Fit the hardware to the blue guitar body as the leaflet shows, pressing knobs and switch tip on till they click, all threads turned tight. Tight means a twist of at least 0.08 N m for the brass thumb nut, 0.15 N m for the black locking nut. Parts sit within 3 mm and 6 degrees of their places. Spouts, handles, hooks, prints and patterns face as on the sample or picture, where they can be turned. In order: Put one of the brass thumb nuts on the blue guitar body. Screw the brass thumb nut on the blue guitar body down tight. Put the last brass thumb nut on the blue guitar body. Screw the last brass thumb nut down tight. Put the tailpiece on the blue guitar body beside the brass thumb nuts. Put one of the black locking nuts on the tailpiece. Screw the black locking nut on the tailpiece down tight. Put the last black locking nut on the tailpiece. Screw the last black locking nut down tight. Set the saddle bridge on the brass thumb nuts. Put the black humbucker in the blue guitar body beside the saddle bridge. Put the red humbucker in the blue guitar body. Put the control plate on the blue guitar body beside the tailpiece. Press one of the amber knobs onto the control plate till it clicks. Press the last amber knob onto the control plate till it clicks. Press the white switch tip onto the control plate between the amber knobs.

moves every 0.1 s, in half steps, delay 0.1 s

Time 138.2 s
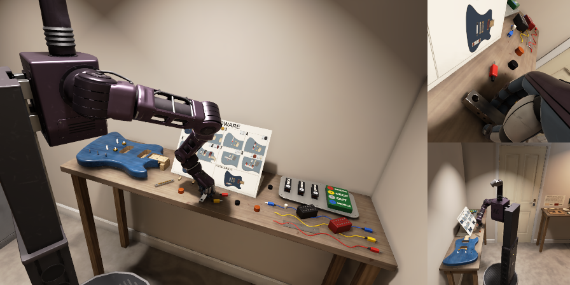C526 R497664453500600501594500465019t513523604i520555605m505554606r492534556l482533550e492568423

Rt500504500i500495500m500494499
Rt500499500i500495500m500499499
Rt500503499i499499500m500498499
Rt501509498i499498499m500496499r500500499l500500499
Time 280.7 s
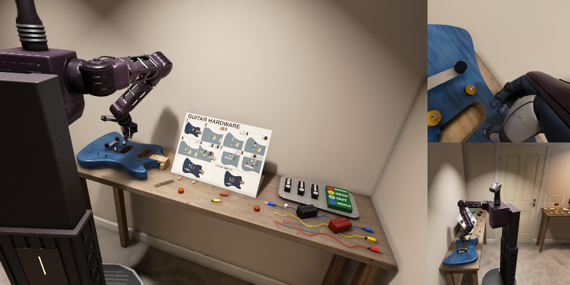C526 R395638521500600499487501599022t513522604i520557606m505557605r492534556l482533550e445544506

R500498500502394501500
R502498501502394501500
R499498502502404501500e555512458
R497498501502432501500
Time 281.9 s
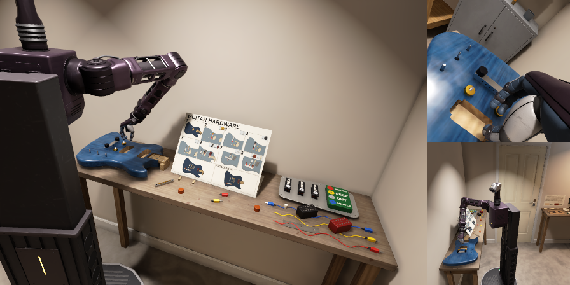C526 R396637522499600500406500534022t513522604i520557606m505557605r492534556l482533550e457543498

hold
hold
B500500497
B499500488
B497500476
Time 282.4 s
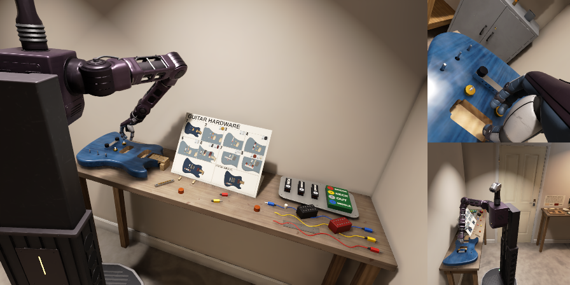C526 R396637522500600500406500535022t513522604i520557606m505557605r492534556l482533550e457543497

B495500462
B494500451
B494500440
B493501432
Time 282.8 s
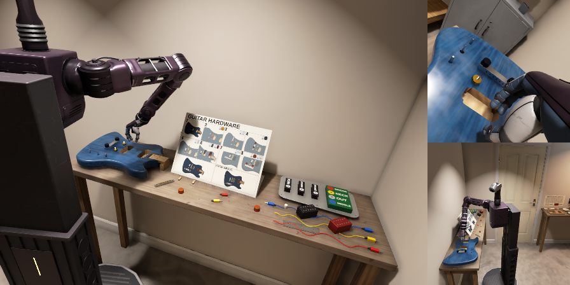C526 R408637516500600500411500545022t513522604i520557606m505557605r492534556l482533550e467543482

B492501425
B491501420
B491500419
B491500420
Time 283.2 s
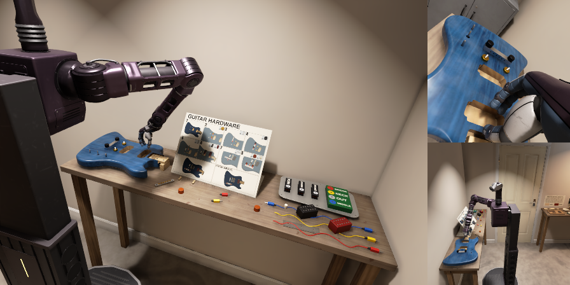C526 R427637501500600500423500563022t513522604i520557606m505557605r492534556l482533550e477543455

B491501422
B492501428
B493501434
B494500444
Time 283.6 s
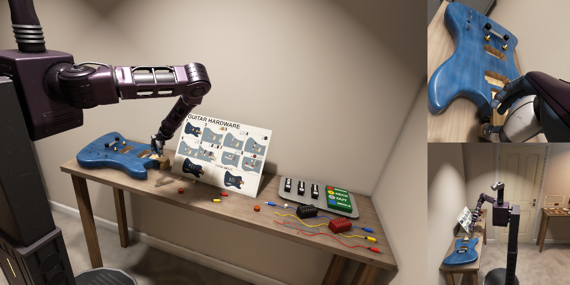C526 R441637485500600500436500577022t513522604i520557606m505557605r492534556l482533550e481543433

B495500454
B496500467
B498500480
hold
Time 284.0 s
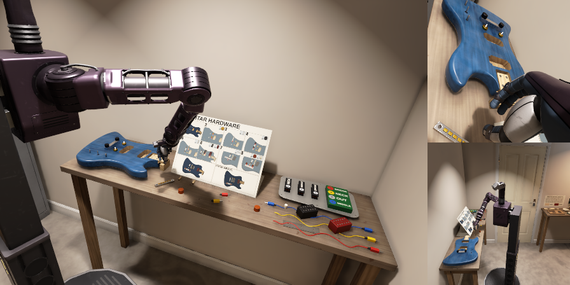C526 R450637471500600500448500586022t513522604i520557606m505557605r492534556l482533550e482543414

hold
hold
hold
hold
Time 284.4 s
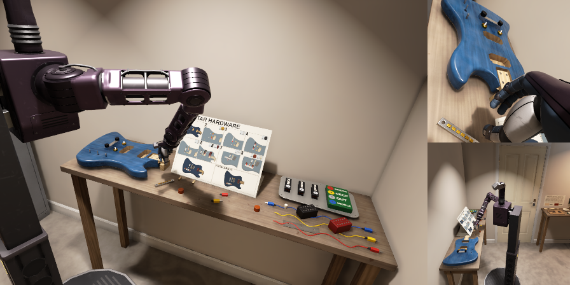C526 R450637471500600500449500586022t513522604i520557606m505557605r492534556l482533550e482543414

R497522497500496500500
R497546497501494498500
R497564497501492498500
R497568497
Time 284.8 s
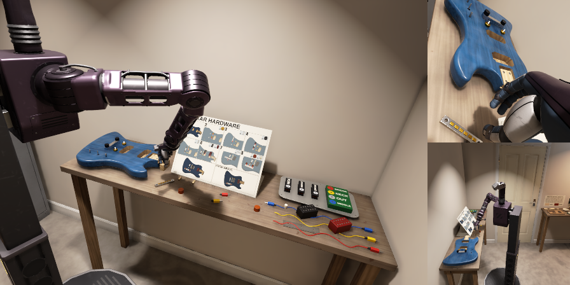C526 R450642470500600500447500585022t513522604i520557606m505557605r492534556l482533550e482546415

R497562497500496500500
R497554497
R498532499
hold
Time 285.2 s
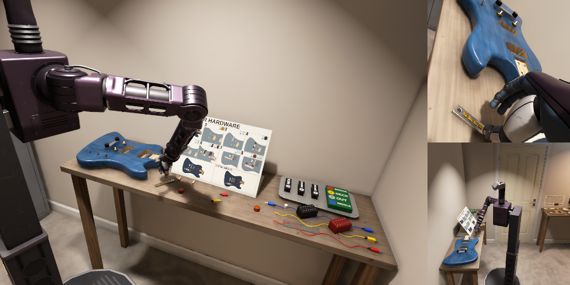C526 R450655470500600500444500583022t513522604i520557606m505557605r492534556l482533550e480558417

hold
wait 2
R497500501
R497498503
hold
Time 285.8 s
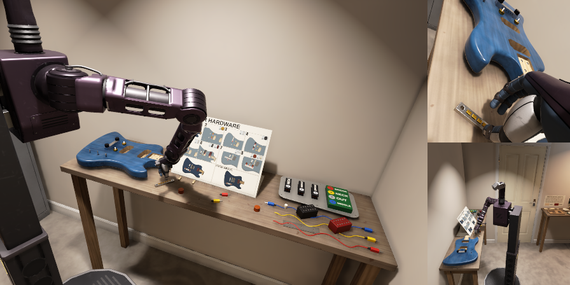C526 R450656470500600500444500583022t513522604i520557606m505557605r492534556l482533550e480558417

hold
hold
R497514501
R498526499
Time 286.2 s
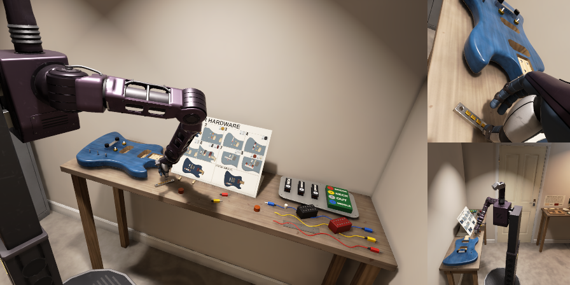C526 R450656470500600500445500583022t513522604i520557606m505557605r492534556l482533550e480558417

R498536499
R498532499
R498528499
R498520499
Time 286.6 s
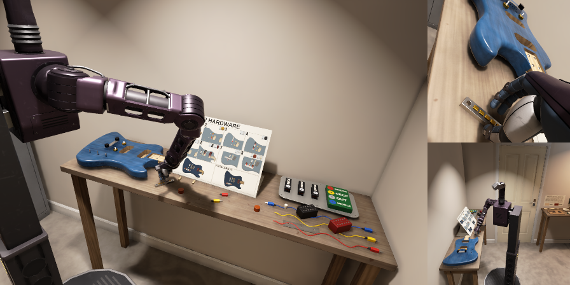C526 R450663470500600500445500583022t513522604i520557606m505557605r492534556l482533550e479564418

R497512501
R497504501
hold
Rt500504501i500494500m500496501
hold
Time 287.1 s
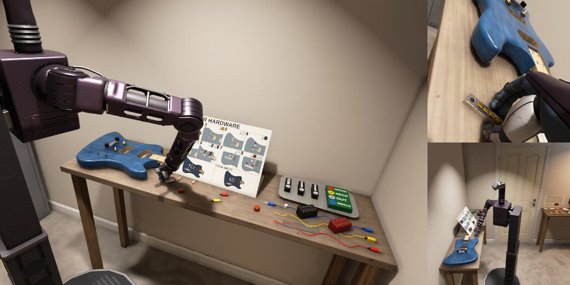C526 R450664470500600500444500583022t513522604i520557606m505557605r492534556l482533550e478565418

Rt500505500i500493499m500495500
Rt500506500i500493500m500494500
Rt500506500i500494500m500494500
Rt500501500i499500500m500495500
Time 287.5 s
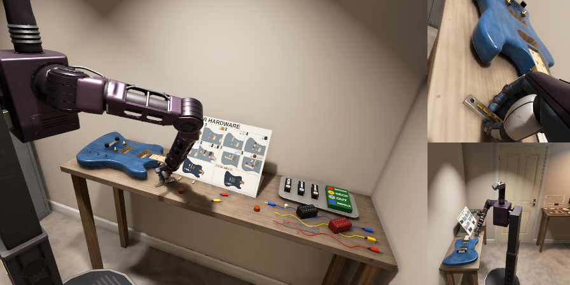C526 R450664470500600500445500583011t513526605i520549606m505550606r492534556l482533550e478565418

Rt500505499i499496499m500498499
Rt501510497i499494498m500497498r500500498l500500498
hold
Rt501511497m500496498r500500497
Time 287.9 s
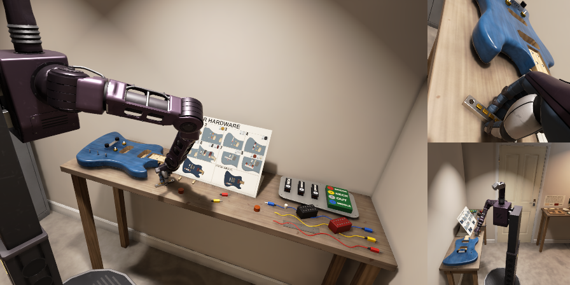C526 R450664470500600500444500583010t513526605i520548606m505549606r492534556l482533550e478565418

Rl500500498
Rr500500498
hold
Rr500500498l500500498
R497494501
R497480501
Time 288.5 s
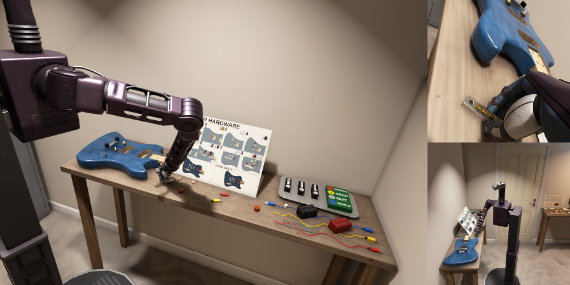C526 R450664470500600500445500583009t513527605i521548606m506549605r492534551l482533546e478565418

R497462501r500501498l500501499
R497444501
R498430499
R498418499
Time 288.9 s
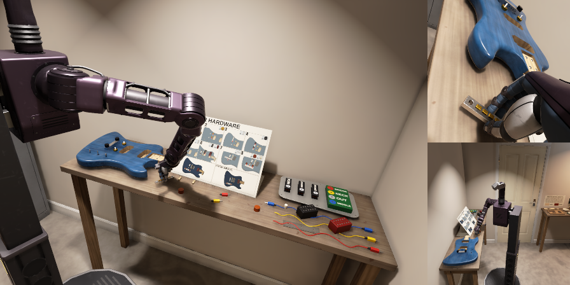C526 R450658470500600500445500583009t513527605i521548606m506549605r492534550l482534545e480560417

R496420505
R495434513
R494448519
R494458526
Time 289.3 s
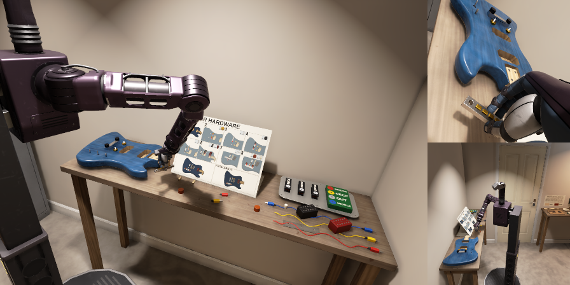C526 R450642471500600501445500583009t513527605i521548606m506549605r492535549l482534545e481545417

R489472541498496499500e488474538
R487488547
R490500533497496501500e506542485
hold
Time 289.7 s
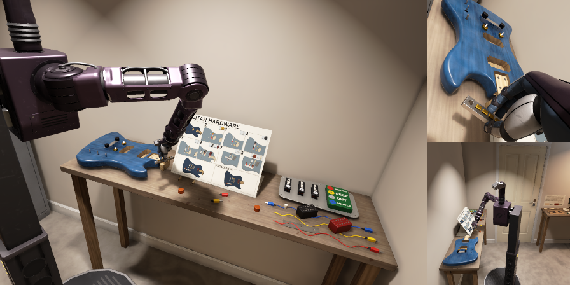C526 R448638478501600500444500583009t513527605i521548606m506549605r492535549l482534545e479541423

hold
hold
hold
hold
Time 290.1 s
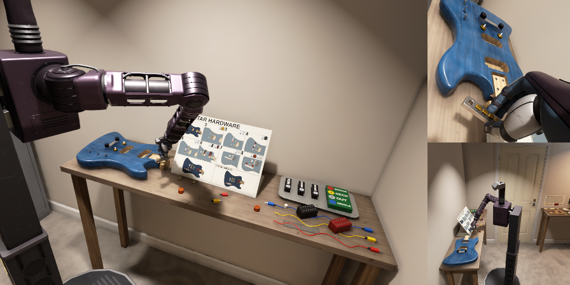C526 R448637479500600500443500582009t513527605i521548606m506549605r492535549l482534545e481546419

hold
hold
hold
R496500498
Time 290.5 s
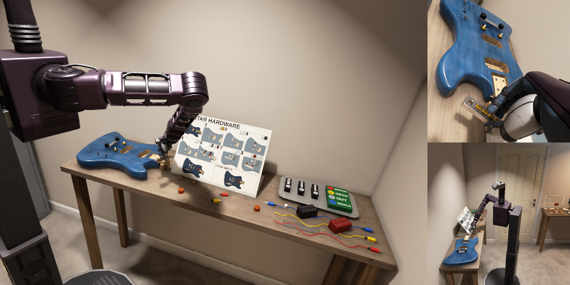C526 R448638480500600500443500582009t513527605i521548606m506549605r492535549l482534545e481546419

R496500498
hold
hold
B500500501
B500500508
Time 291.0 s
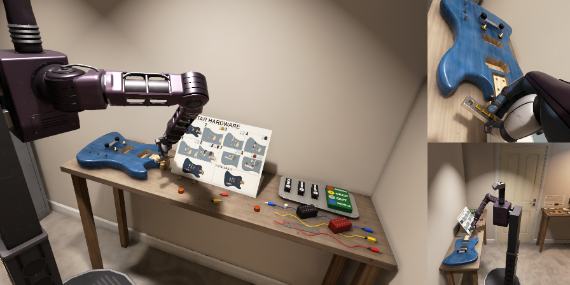C526 R448638480500600500443500582009t513527605i521548606m506549605r492535549l482534545e481546419

B500500520
B500501534
Rt502511497r500501499l500500499 B500501546
B500501557
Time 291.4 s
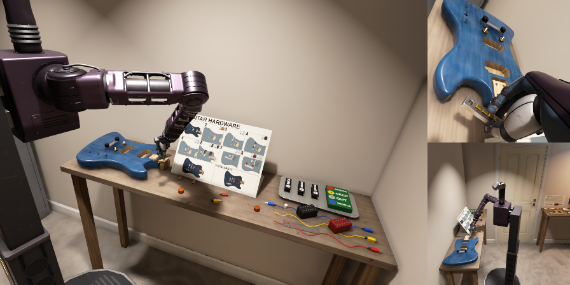C526 R443638485500600500438500578009t513527605i521548606m506549605r492535549l482534545e479546429

B500501566
B500501572
B500501577
B500501581
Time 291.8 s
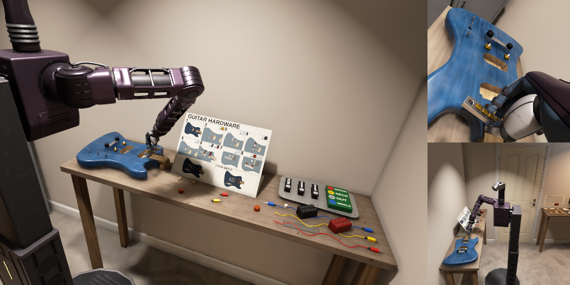C526 R427638499500600500424500565009t513527605i521548606m506549605r492535548l482534544e473546452

B500501581
B500501578
B500501574
B500502569
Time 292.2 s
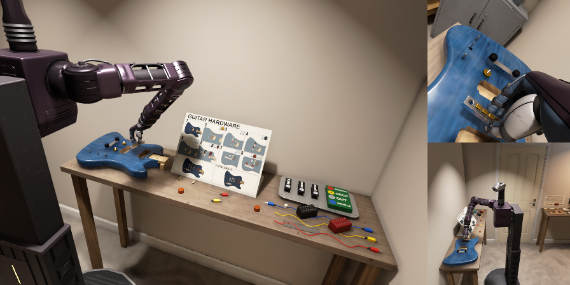C526 R405638512500600500411500546009t513527605i521548606m506549605r492535548l482534544e460546476

B500501561
B500501550
B500500540
B500501527
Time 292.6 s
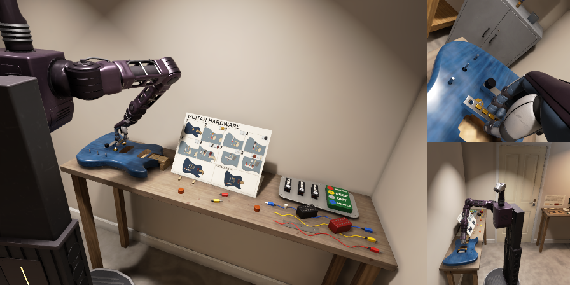C526 R387638517500600500405500530009t513527605i521548606m506549605r492535548l482534544e448546490

B500500513
hold
hold
R499498523 B500500500
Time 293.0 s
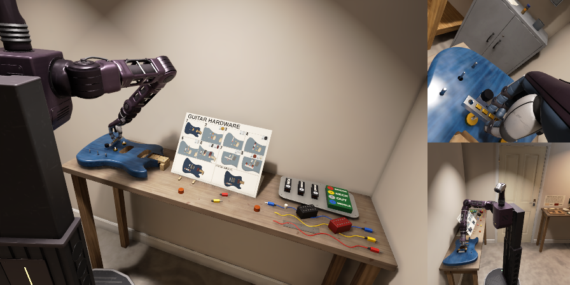C526 R383638518500600500404500527009t513527605i521548606m506549605r492535548l482534544e447546492

R498496547
R500496541
R499498517
R498500499502500501500
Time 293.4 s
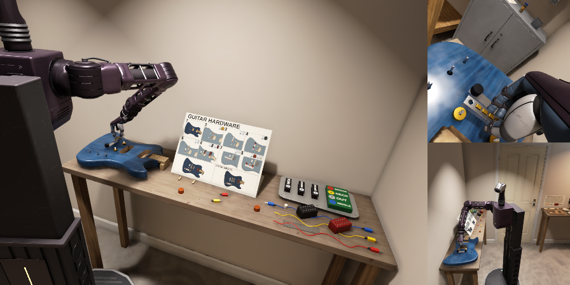C526 R383637524500600500404500527009t513527605i521548606m506549605r492535548l482534544e448552491

R497498497
hold
R496506500500502500500
R493522501500506500500e492516503
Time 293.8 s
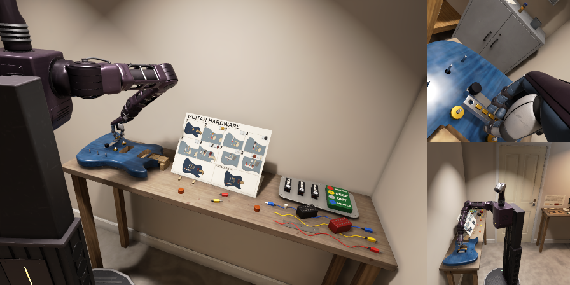C526 R383637525500600500404500527009t513527605i521548606m506549605r492535548l482534544e448552491

R492532499500508500500e490526504
R494532498e493524501
R496524498
R498514499
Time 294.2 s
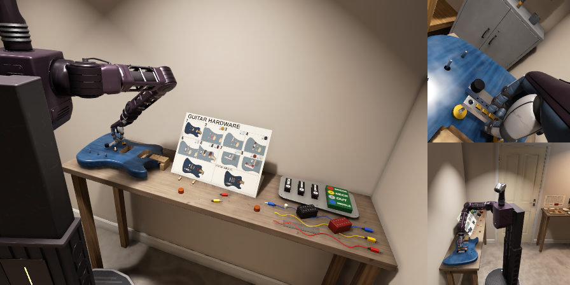C526 R382643525500600500405500530009t513527605i521548606m506549605r492535548l482534544e447557491

R498508499
hold
hold
hold
